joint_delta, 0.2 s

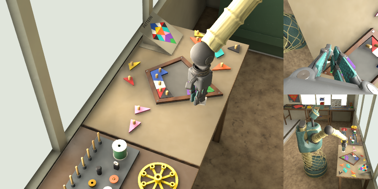R joints 153 39 13 128 -60 -48 -3, 568 -301 82, -1 1 -100, 74 -68 -1, 11. Torso joints 479. Base. Camera 523 787 1281, 16 -65 -74, -97 -23 -2

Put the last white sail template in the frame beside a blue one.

R485542503448482457369496 B500500500
